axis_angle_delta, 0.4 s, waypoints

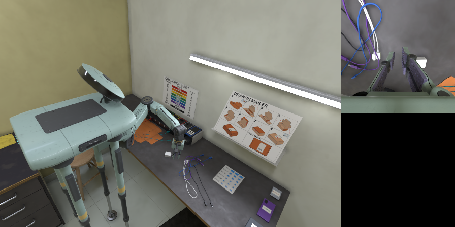R 533 -215 834, 1 0 -100, -52 85 0, 18. Base. Camera -204 -777 1808, 63 56 -55, 70 -71 8

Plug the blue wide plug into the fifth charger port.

position: -4.9 -7.9 -0.3; rotation: -0.01 0.02 1.00 8.6
base: 0.0 0.0 0.0
